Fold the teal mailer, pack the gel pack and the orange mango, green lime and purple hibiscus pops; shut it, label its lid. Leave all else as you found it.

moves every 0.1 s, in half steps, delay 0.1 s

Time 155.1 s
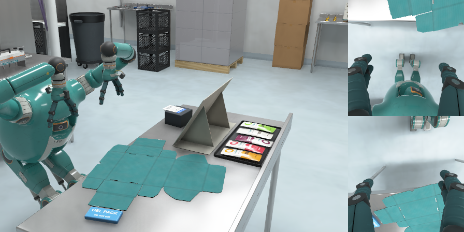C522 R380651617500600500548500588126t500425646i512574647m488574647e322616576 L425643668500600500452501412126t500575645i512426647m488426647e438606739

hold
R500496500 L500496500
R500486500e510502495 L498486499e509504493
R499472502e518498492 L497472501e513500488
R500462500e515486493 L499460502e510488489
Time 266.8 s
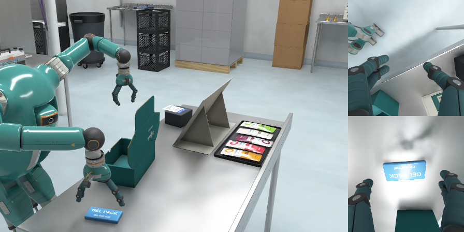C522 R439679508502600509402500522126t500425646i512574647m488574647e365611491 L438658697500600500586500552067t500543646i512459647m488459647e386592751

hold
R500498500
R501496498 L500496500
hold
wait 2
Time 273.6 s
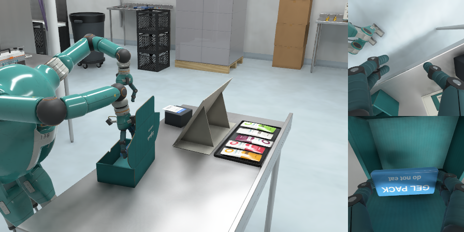C522 R457668582520598495527500596116t500431646i512564646m488564647e401606525 L438657697500600500586500552067t500543646i512459647m488459647e386592751

R501554503500502500500
R504568501
R506568500
R507560498
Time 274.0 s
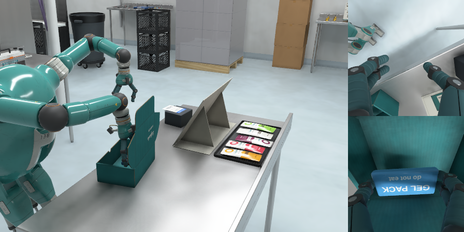C522 R458679583520598495528500596116t500432646i512565646m488565647e402612526 L438657697500600500586500552067t500543646i512459647m488459647e386592751

R507548498
R509536499
R510530497e504510508
R510526497
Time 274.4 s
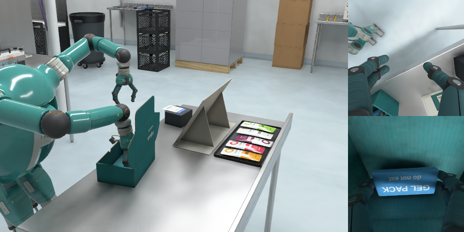C522 R460689582520598495528500596116t500432646i512565646m488565647e403618527 L438657697500600500586500552067t500543646i512459647m488459647e386592751

R507524498
R503518499
hold
hold
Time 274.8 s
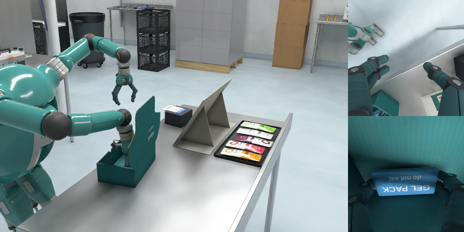C522 R461694582520598495527499596116t500432646i512565646m488565647e403620528 L438657697500600500586500552067t500543646i512459647m488459647e386592751

Rt500508502i500492502m500495501
Rt500503501i500497501m500498501
Rt500499500i500501500m500501500
Rt500498500i500502500m500502500
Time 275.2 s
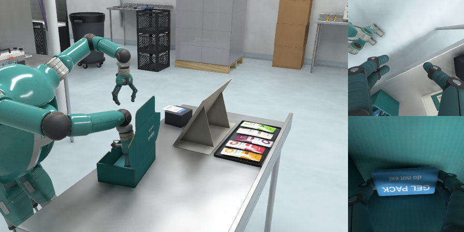C522 R461694582520598495527499596117t500431646i512565646m488565647e403620528 L438657697500600500586500552067t500543646i512459647m488459647e386592751

Rt500497500i500503500m500503500
Rt500496500i500504500m500504500
Ri500506500m500504500
Rt500499500i500504501m500503500
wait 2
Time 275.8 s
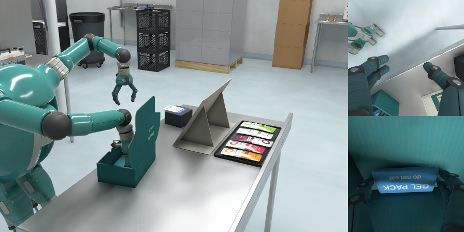C522 R461694582520598495527499596126t500426646i512573646m488572647e403620528 L438657697500600500586500552067t500543646i512459647m488459647e386592751

R500498500
R497486501i500499500
R493470502
R488446504
R483426505
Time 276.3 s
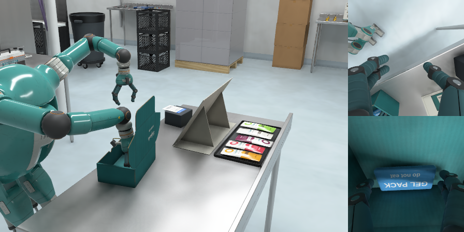C522 R460690582520598495527500596126t500427646i512572646m488572647e403619528 L438657697500600500586500552067t500543646i512459647m488459647e386592751

R483412500500498500500
R479414494499496502500
R463430478499488502500e476454466
R446448461501480503500
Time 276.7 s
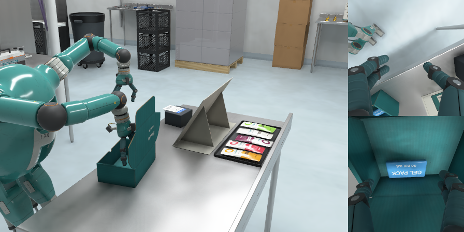C522 R456673582520598495526500597126t500427646i512572646m488572647e401610524 L438657697500600500586500552067t500543646i512459647m488459647e386592751

R431468445501472504500
R420480435500468506500
R416486433500466506500
R416486433501466504500
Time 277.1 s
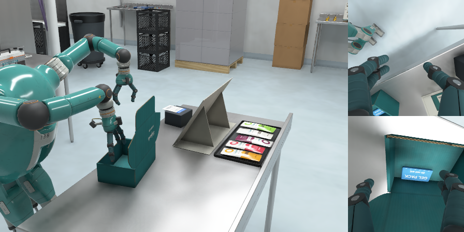C522 R442665571519598499507500600126t500427646i512572646m488572647e389604510 L438657697500600500586500552067t500543646i512459647m488459647e386592751

R416486433501466504500
R414486432500466506500e402476441
R414486432500466506500
R416484433501466504500
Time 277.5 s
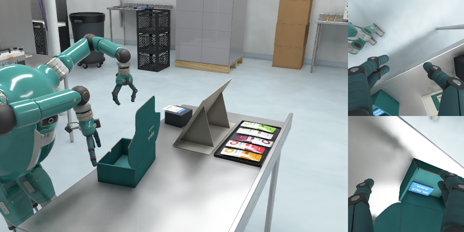C522 R426662558516599503484500599126t500427646i512572646m488572647e369601495 L438657697500600500586500552067t500543646i512459647m488459647e386592751

R414486432501466504500
R421486437499468504500
R452492461499480504500
R485498488
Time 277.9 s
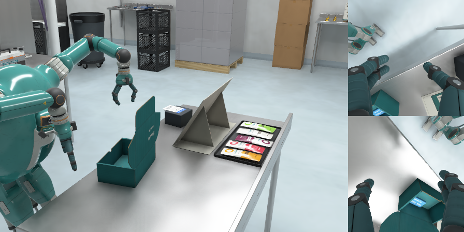C522 R405658542512599507457499590126t500427646i512572646m488572647e344596487 L438657697500600500586500552067t500543646i512459647m488459647e386592751

hold
R502500501
hold
B500501500
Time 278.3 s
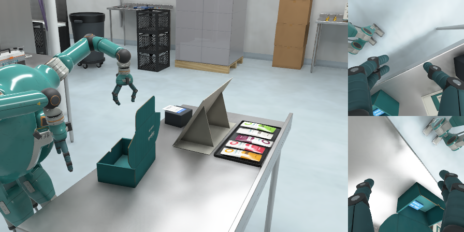C522 R403658541511599507455499589126t500427646i512572646m488572647e341596487 L438658697500600500586500552067t500543646i512459647m488459647e386592751

B500502499
B500504499
B500505498
B500507498
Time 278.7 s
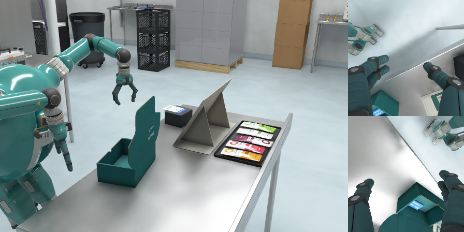C522 R403658541511599507455499589126t500427646i512572646m488572647e341596487 L438657697500600500586500551067t500543646i512459647m488459647e386592751

B500508497
B500510497
B500511496
B500513496
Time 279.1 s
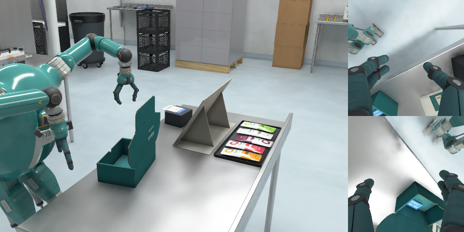C522 R403658544511599507456499590126t500427646i512572646m488572647e341596491 L439657700500600500586500551067t500543646i512459647m488459647e388592754

B500514495
B500516495
B500517494
B499518494
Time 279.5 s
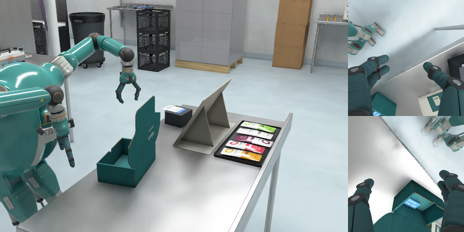C522 R403658548511599507457499590126t500427646i512572646m488572647e341596496 L441657704500600500587500550067t500543646i512459647m488459647e392592759

R500500500 B499520493
B500521493
B500522493
B500524492
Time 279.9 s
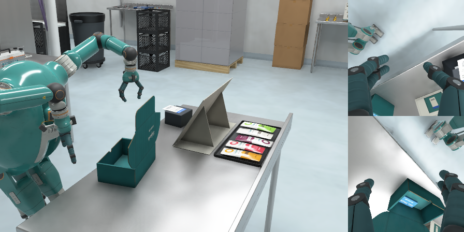C522 R403658555511599506459499591126t500427646i512572646m488572647e340596505 L445657709500600500588500548067t500543646i512459647m488459647e396592766

B500525492
B500526491
B500527491
B500529490
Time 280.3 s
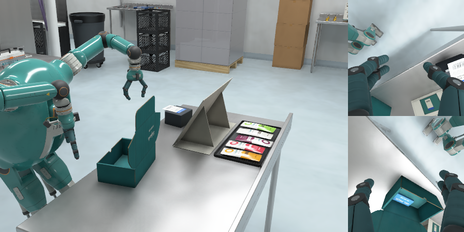C522 R404658565511599506461499592126t500427646i512572646m488572647e339596515 L450657718500600500589500546067t500543646i512459647m488459647e402592775

B500530490
B500530490
B500531490
B500533489
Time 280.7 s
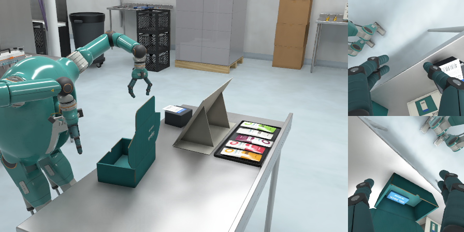C522 R405658574511599506464499593126t500427646i512572646m488572647e339596527 L455657726500600500590500543067t500543646i512459647m488459647e410592785

B500534489
B500534489
B500535488
B500536488
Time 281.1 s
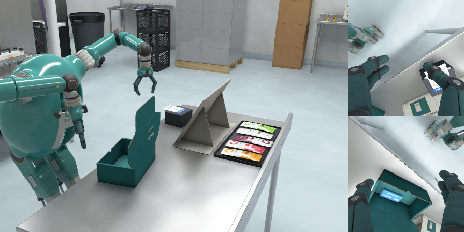C522 R407658585511599505467499594126t500427646i512572646m488572647e339596541 L461657735500600500592500540067t500543646i512459647m488459647e418592797

B500537488
B500537488
B500538487
B500539487
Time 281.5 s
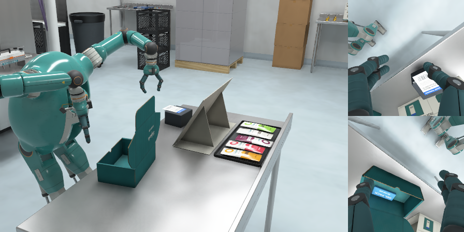C522 R410658599512599505470499596126t500427646i512572646m488572647e340596556 L470657747500600500593500536067t500543646i512459647m488459647e428592809

B500539487
B500539487
B500540487
B500540487
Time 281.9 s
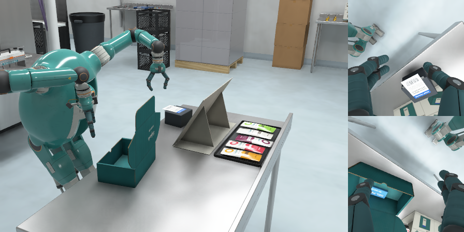C522 R412658611512599505474499597126t500427646i512572646m488572647e341596572 L478657757500600500594500533067t500543646i512459647m488459647e440592821

B500541486
B500541486
B500541486
B500541487
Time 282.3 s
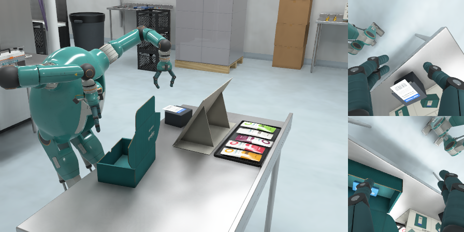C522 R416658626512599504478499598126t500427646i512572646m488572647e343596589 L489657769500600500596500529067t500543646i512459647m488459647e452592834

B500541487
B500541486
B500541486
B500541486
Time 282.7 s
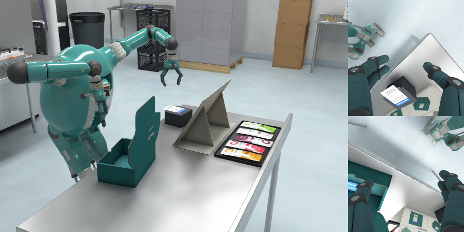C522 R420658640512599504482499598126t500427646i512572646m488572647e346596606 L499657780500600500597500525067t500543646i512459647m488459647e465592846

B500541486
B500541487
B500540487
B500540487
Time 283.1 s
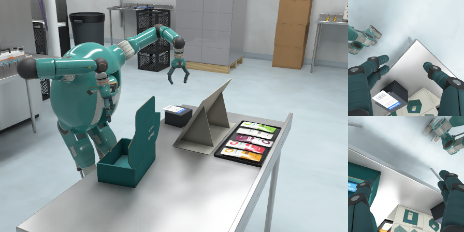C522 R425658654512599503487499599126t500427646i512572646m488572647e349596623 L509657790500600500598500521067t500543646i512459647m488459647e478592857

B500540486
B500539487
B500538487
B500538487
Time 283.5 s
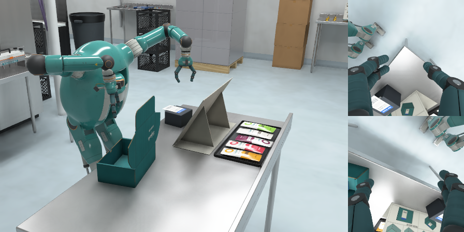C522 R430658667512599503491499600126t500427646i512572646m488572647e353596639 L520657799500600500599500517067t500543646i512459647m488459647e491592868

B500538487
B500537488
B500536489
B500536488
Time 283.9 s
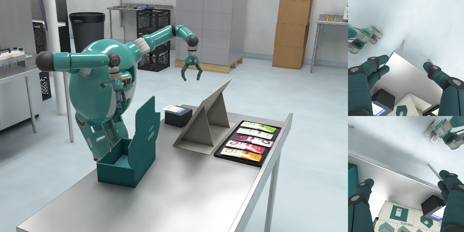C522 R436658679512599502494499600126t500427646i512572646m488572647e358596654 L530657808500600500599500513067t500543646i512459647m488459647e505592878

B500535488
B500534489
B500533489
B500532489
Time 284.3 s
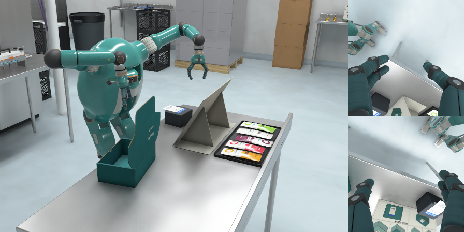C522 R441658688513599502498499600126t500427646i512572646m488572647e362596667 L539657814500600500600500510067t500543646i512459647m488459647e517592886

B500531490
B500530490
B500529490
B500527491
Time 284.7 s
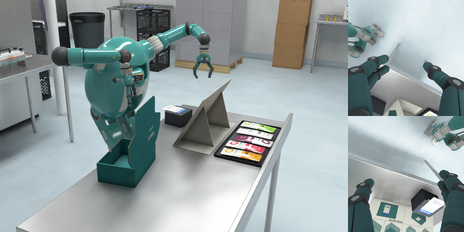C522 R447658699513599501501499600126t500427646i512572646m488572647e367596680 L550657822500600500600500506067t500543646i512459647m488459647e528592893

B499526492
B499525492
B500524492
B500523492
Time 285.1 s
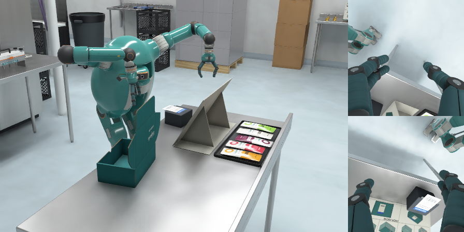C522 R451658707513599501503499600126t500427646i512572646m488572647e371596690 L556657826500600500600500504067t500543646i512459647m488459647e538592899

B500522492
B500521493
B500519494
B500517494
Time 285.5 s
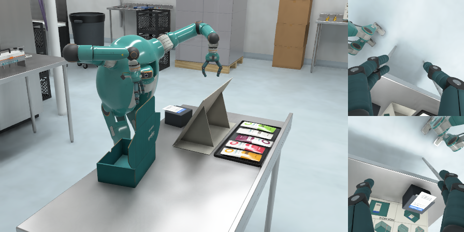C522 R455658714513599501506499600126t500427646i512572646m488572647e375596698 L564657831500600500600500501067t500543646i512459647m488459647e547592904

B500516495
B500515495
B500513496
B500512496
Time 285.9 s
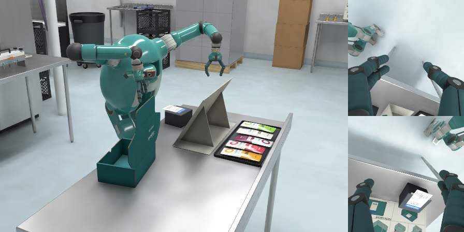C522 R458658719513599500508499600126t500427646i512572646m488572647e378596705 L569657834500600500600500500067t500543646i512459647m488459647e553592907

B500510497
B500509497
B500507497
B500506498
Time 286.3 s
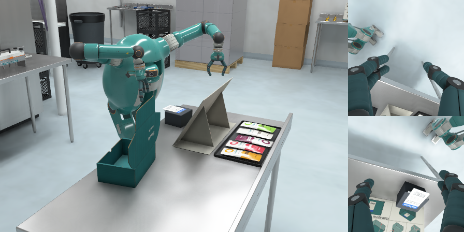C522 R460658722513599500509499600126t500427646i512572646m488572647e380596708 L572657836500600500600500499067t500543646i512459647m488459647e557592909

B500504499
B500503499
hold
hold
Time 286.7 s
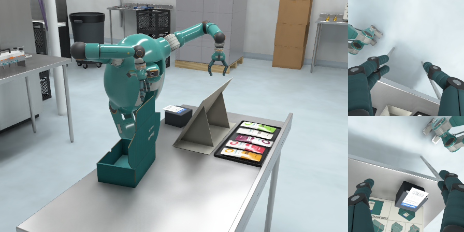C522 R461658723513599500509499600126t500427646i512572646m488572647e380596710 L574657837500600500600500498067t500543646i512459647m488459647e559592910

B500502498
B499503496
B499505494
B500507493
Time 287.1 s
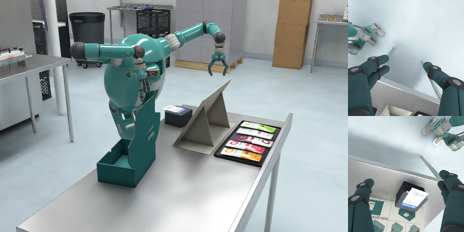C522 R461658724513599500510499600126t500427646i512572646m488572647e380596711 L574657837500600500600500497067t500543646i512459647m488459647e559592910

B500508491
B499509489
B499510488
B499512486
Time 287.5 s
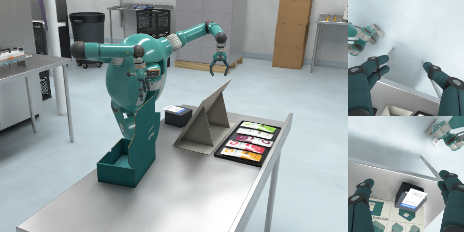C522 R460658726513599500512499599126t500427646i512572646m488572647e379596715 L577657836500600500600500495067t500543646i512459647m488459647e564592909

B499514484
B499515482
B499516481
B499518480
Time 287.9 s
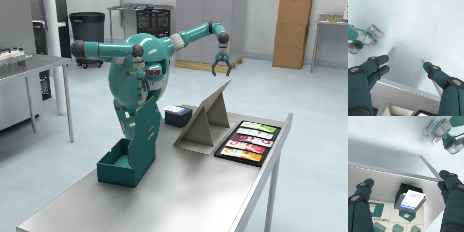C522 R459658730513599499517499599126t500427646i512572646m488572647e377596723 L580657834500600500600500490067t500543646i512459647m488459647e571592908

B499519478
B499520476
B499521475
B499523474
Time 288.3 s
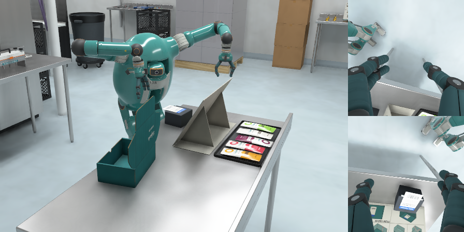C522 R458658734513599498523499597126t500427646i512572646m488572647e375596733 L585657831500600500599500484067t500543646i512459647m488459647e581592905

B499524472
B499525470
B499527469
B499528468
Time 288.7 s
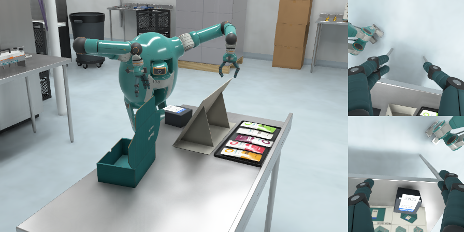C522 R456658741512599497532499595126t500427646i512572646m488572647e374596747 L592657826500600500597500475067t500543646i512459647m488459647e594592901

B499529467
B499529466
B499530464
B498532463
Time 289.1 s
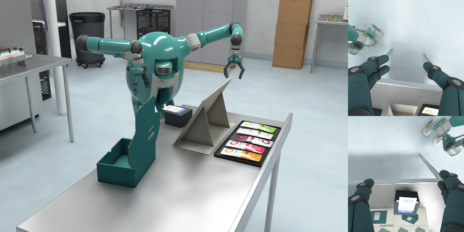C522 R456658749512599496541499591126t500427646i512572646m488572647e375596763 L599657820500600500594500466067t500543646i512459647m488459647e608592894

B498533462
B499533461
B499534460
B499535459
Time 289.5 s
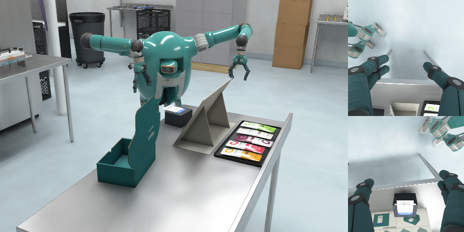C522 R456658758512599495550499587126t500427646i512572646m488572647e377596782 L605657814500600500590500456067t500543646i512459647m488459647e624592885

B499536458
B499537457
B498538457
B498538456
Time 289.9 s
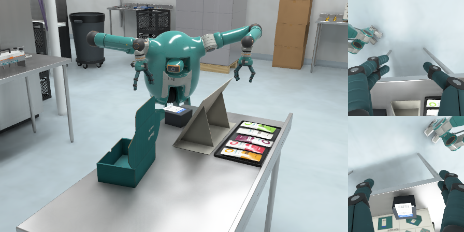C522 R457658769511599493562499579126t500427646i512572646m488572647e382596802 L613657803500600500583500444067t500543646i512459647m488459647e640592872

B499538455
B499539454
B499540454
B499540454
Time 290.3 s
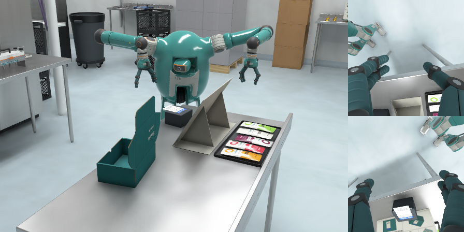C522 R460658779510599492572499569126t500427646i512572646m488572647e390596822 L619657792500600500574500433067t500543646i512459647m488459647e655592857

B499540453
B499540452
B499541452
B499541452
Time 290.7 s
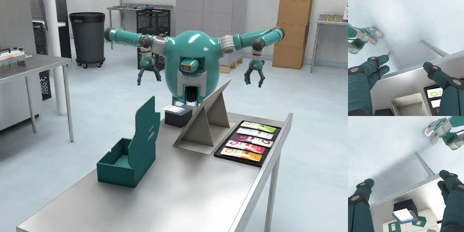C522 R464658790508599490581499558126t500427646i512572646m488572647e401596842 L624657779500600500564500423067t500543646i512459647m488459647e669592839

B498541452
B498541452
B499541452
B499541452
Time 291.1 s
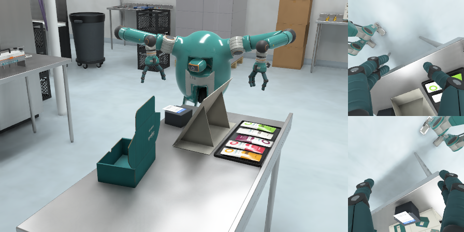C522 R470658800507599489589499546126t500427646i512572646m488572647e416596861 L627657766500600500552500415067t500543646i512459647m488459647e680592818

B499542452
B499542452
B499541452
B499540453
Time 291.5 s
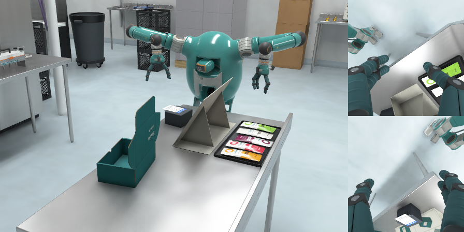C522 R478658809505599488595499532126t500427646i512572646m488572647e433596877 L628657753500600500539500408067t500543646i512459647m488459647e688592796

B498540453
B498540453
B499540453
B499540454
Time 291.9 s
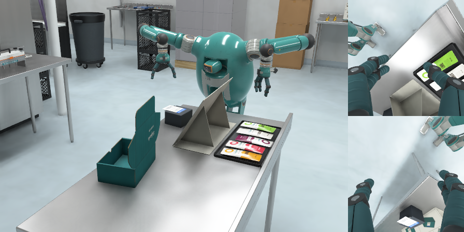C522 R486658817504599488598499518126t500427646i512572646m488572647e452596891 L626657740500600500526500403067t500543646i512459647m488459647e693592774

B499539455
B499538456
B499538456
B498537456
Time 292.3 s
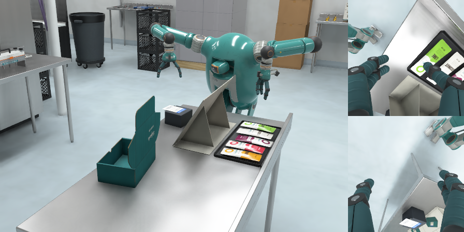C522 R496658823502599487600499505126t500427646i512572646m488572647e471596901 L624657727500600500512500401067t500543646i512459647m488459647e694592752

B498536457
B499536458
B499535459
B499534460
